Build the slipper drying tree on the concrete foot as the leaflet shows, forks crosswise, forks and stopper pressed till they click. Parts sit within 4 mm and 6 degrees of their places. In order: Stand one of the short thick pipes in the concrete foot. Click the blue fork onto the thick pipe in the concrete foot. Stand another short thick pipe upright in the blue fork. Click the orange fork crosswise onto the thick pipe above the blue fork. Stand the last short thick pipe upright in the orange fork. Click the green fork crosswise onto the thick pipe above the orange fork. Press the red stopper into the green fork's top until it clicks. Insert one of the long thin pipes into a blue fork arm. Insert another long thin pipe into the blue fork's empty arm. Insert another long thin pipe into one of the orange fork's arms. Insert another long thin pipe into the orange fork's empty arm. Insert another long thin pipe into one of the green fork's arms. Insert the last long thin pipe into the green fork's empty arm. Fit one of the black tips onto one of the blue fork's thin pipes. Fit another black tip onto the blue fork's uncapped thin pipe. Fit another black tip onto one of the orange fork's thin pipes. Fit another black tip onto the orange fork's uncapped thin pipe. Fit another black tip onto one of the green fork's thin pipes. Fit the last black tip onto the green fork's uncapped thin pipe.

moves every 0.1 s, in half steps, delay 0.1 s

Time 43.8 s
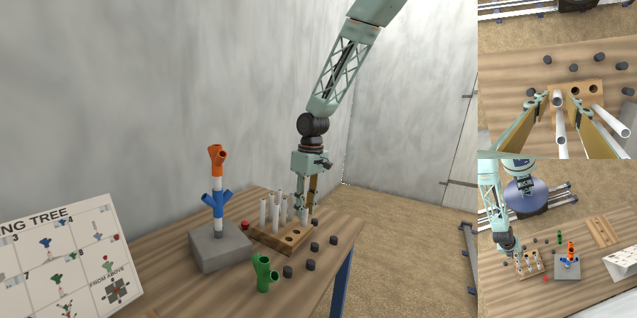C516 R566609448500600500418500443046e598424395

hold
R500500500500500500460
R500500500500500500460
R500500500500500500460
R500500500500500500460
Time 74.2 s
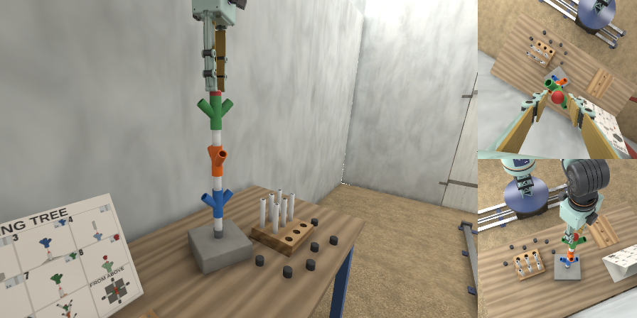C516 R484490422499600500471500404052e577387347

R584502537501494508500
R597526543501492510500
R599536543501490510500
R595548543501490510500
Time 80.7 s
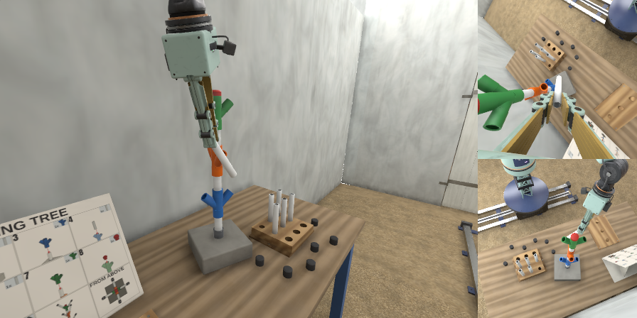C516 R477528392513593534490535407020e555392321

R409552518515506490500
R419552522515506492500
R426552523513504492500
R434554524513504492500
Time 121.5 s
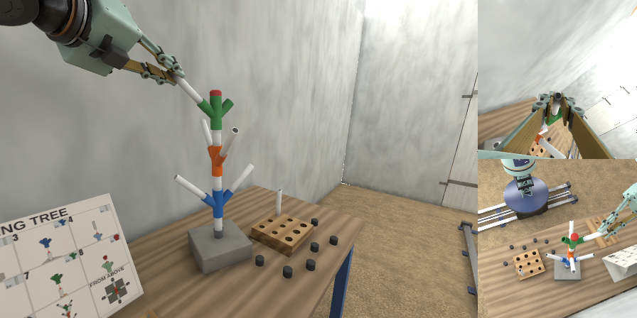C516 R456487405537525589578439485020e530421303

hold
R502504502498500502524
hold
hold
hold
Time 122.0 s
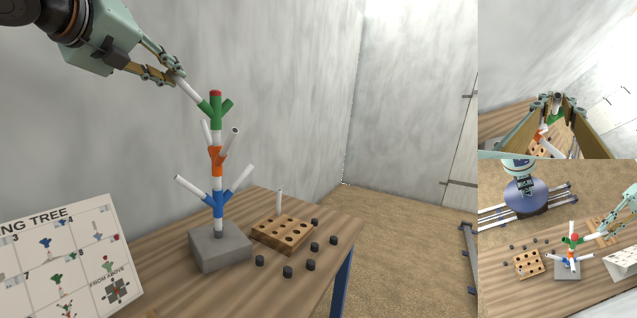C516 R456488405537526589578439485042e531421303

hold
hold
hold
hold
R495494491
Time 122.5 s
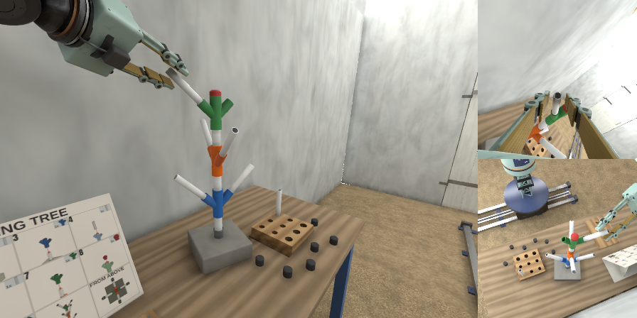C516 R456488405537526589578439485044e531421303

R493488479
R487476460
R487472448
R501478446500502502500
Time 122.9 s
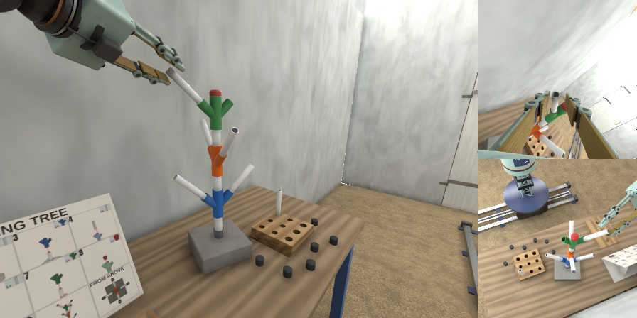C516 R454483398537526589578440486044e531419299

R526492453497506504500
R559508467495510507500
R582522476490514513500
R601536487486518518500
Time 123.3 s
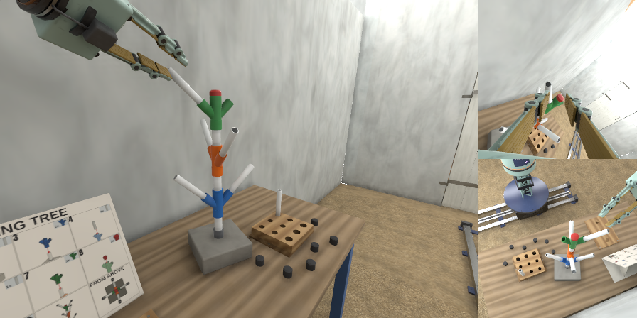C516 R464484391539530587581444483044e535408295

R605544496483522522500
R607548502481526524500
R606550508481526524500
R605548512481526524500
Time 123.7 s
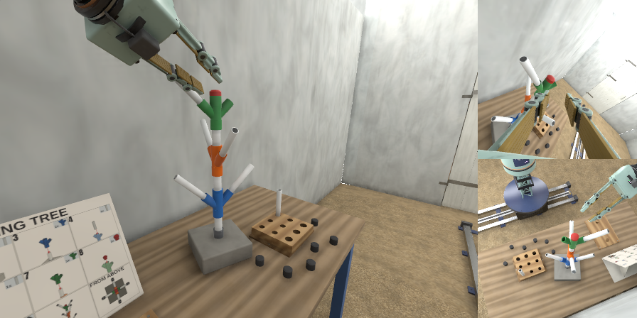C516 R485494390544544579586455477044e546395299

R605550512481526524500
R603552517479526523500
R600554521479524523500
R597558529479524523500
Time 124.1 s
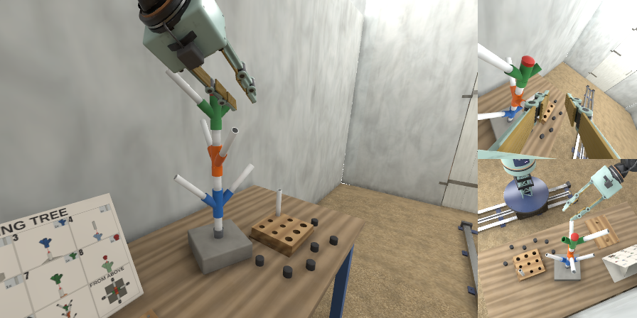C516 R506504394546559567589466468044e556384307

R594560535481524524500
R589560544481524524500
R582560549481522524500
R573564558483522524500
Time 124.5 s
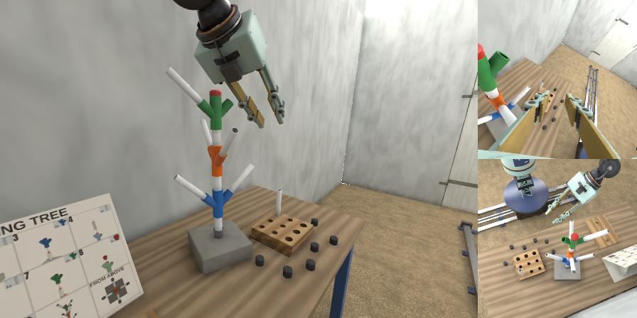C516 R524517402545572552587476458044e567379319

R566564565483522524500
R555566572483520524500
R546564579484520526500
R537564586484520526500
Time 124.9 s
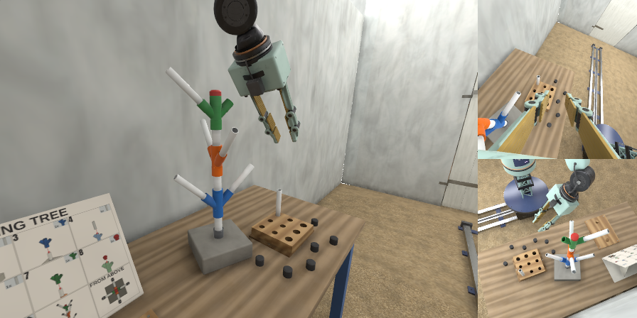C516 R536531417539584537583485446044e575380335

R529562588485520524500
R520562593487518524500
R512562594486518526500
R510564594488518527500
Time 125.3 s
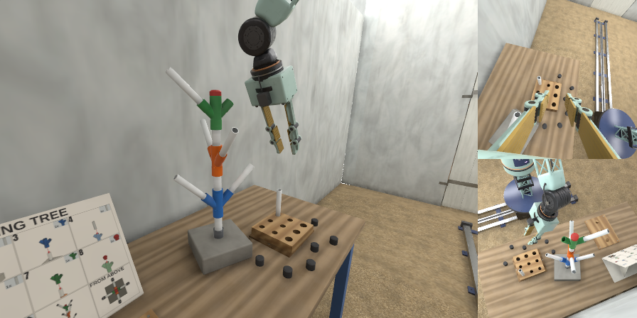C516 R540543435530593523576491436044e581389354

R508568592488518527500
R507574588488518527500
R507576584488520527500
R506584577488520527500
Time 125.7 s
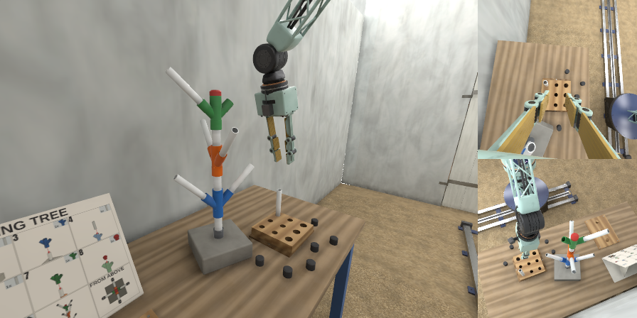C516 R542558453517598509567496426044e587403373

R505590569489518525500
R504598559491514523500
R502600545495512520500
R503594527498508514500
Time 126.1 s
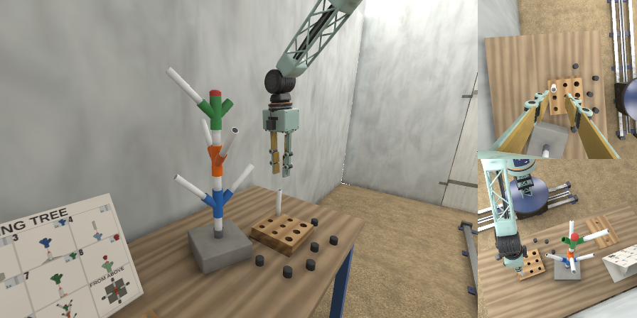C516 R543577466504600500558497418044e592420389

R500584512501504508500
R500574502
R498564498
R498552498
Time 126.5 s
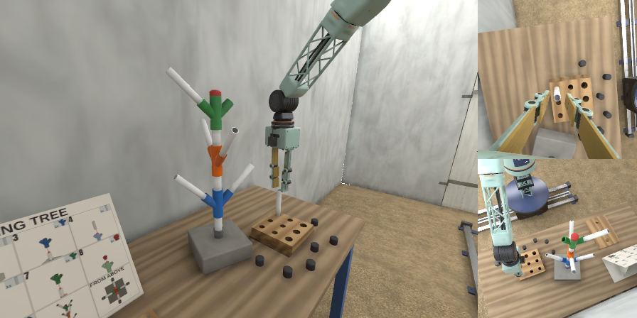C516 R543593468501600499556499417044e591431394

R498540498
R498524498
R498514498
hold
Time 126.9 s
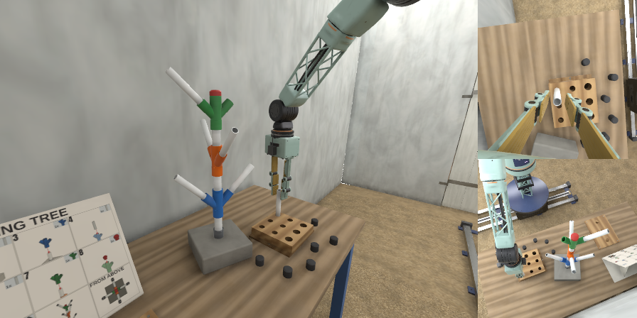C516 R543599468501600500556499417044e590434395

hold
R500500500
hold
R500500500500500502460
R500500500500500500460
R500500500500500500460
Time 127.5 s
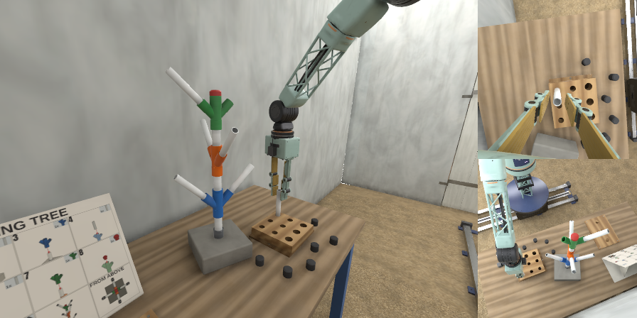C516 R543599468500600500556500417041e590434395

R500502500500500500465
hold
R500500500
hold
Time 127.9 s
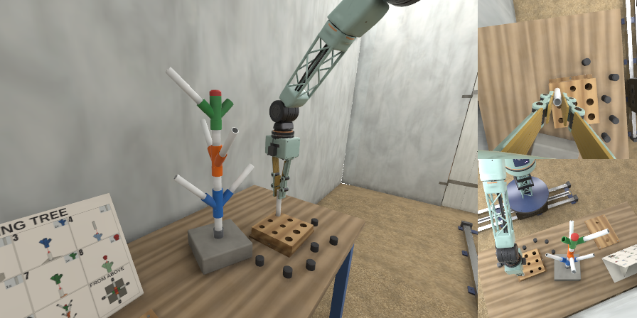C516 R543599468500600500556500417020e590434395

hold
R500488500
R500474500
R500452500
R498436500498500500500
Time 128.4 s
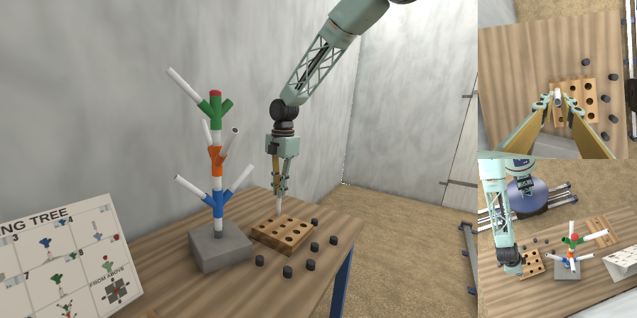C516 R543595468500600500556500417020e591430394

R495416495496502503500
R491400489491504507500
R490392485488506513500
R486386482484510516500
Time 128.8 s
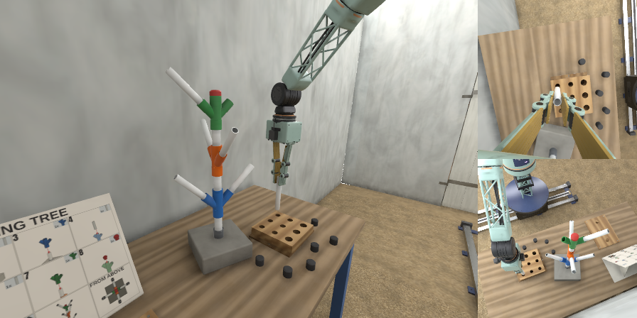C516 R542578466496600498555501416020e595417389

R484386480481510520500
R483386478479510519500
R483386478479510521500
R481386477479510521500
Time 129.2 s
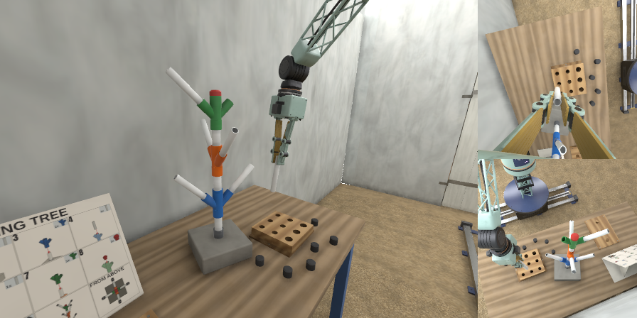C516 R539554462484598489548499412020e603404386

R481386477481510522500
R479386475481510520500
R479386473481510520500
R479386475479510521500
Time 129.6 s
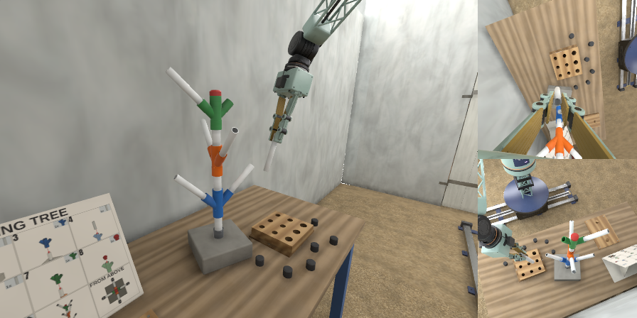C516 R534531457470593481542495409020e611393382

R479386475479510521500
R479388475479510521500
R477388473481510522500
R473388472481510522500
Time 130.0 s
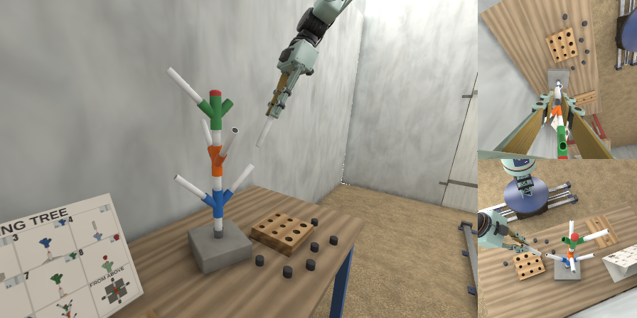C516 R530508451456586474535490407020e617385377

R472388470481510522500
R470394470481508522500
R468406468484508518500
R466426469488506515500
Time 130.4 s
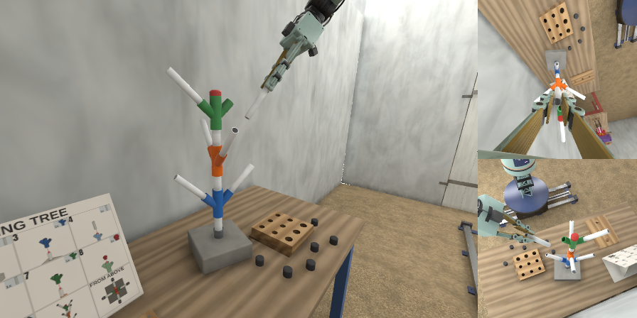C516 R524485445443576469530484406020e621378372

R465456471492504511500
R468482480
R479498489496500503500
R489502494
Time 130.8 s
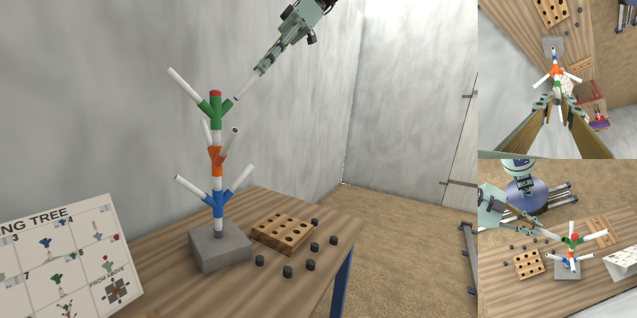C516 R518477440438572467529482406020e620376369

R496504497
hold
hold
hold
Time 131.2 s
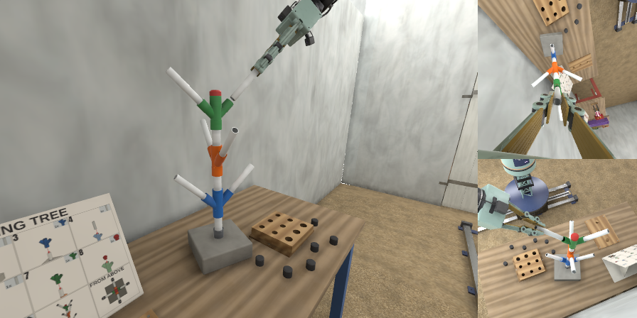C516 R517478439438571466529481406020e620376370

R496504497
R491510495
R489514494
R489514494
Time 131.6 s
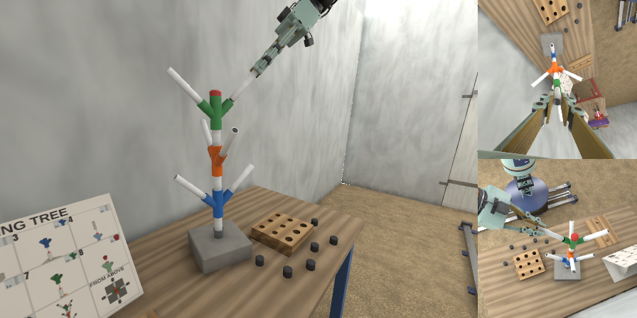C516 R515480439438571466529481406020e619377370

R487514492
R483520490
R479524489
R479524489
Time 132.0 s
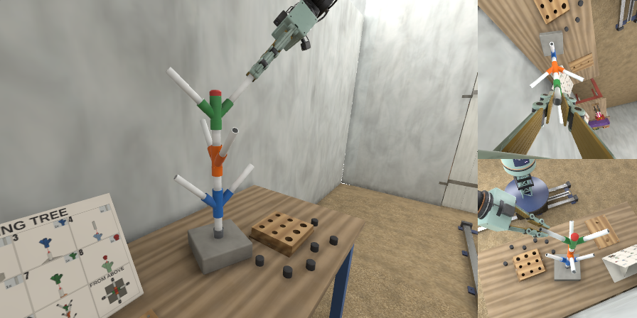C516 R512483437438571467529481406020e617377370

R485518492
R491510495
hold
hold
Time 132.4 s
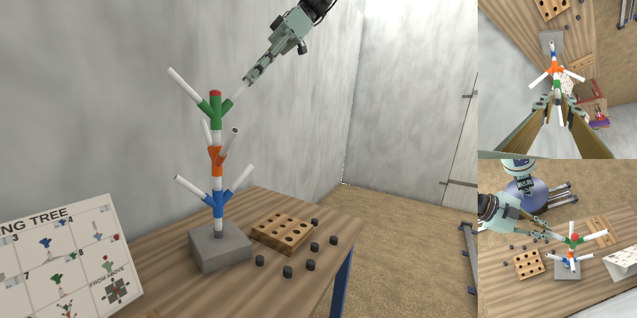C516 R510486436438571466529481406020e615378370

R498502500
hold
R498502498502500500532
hold
R498502500500500500500
hold
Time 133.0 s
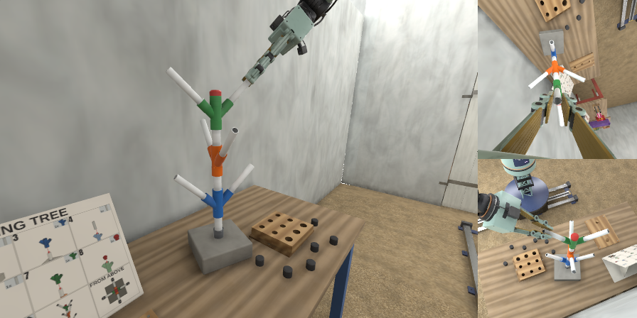C516 R510486435438571467529482406036e615378370

hold
hold
hold
hold
R506490503
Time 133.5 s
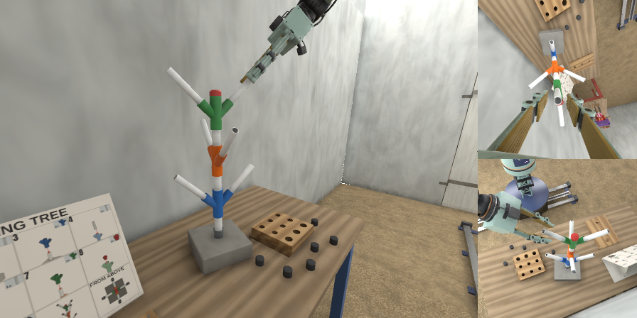C516 R510486436438571466529481406052e615378370

R513478506
R529458512
R538448517502498498500
R547456514503498496500
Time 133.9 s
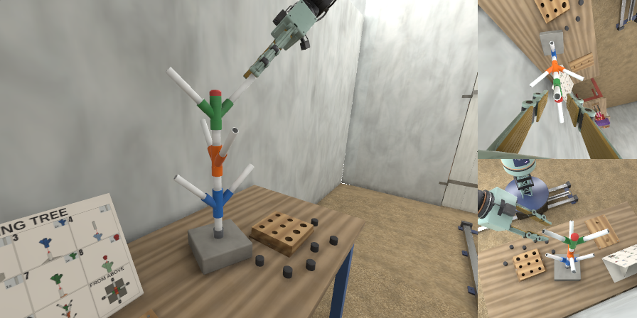C516 R515479438438571467529482406052e619376369

R550476504505496495500
R548514488509492491500
R544548475514488486500
R535580464519486478500
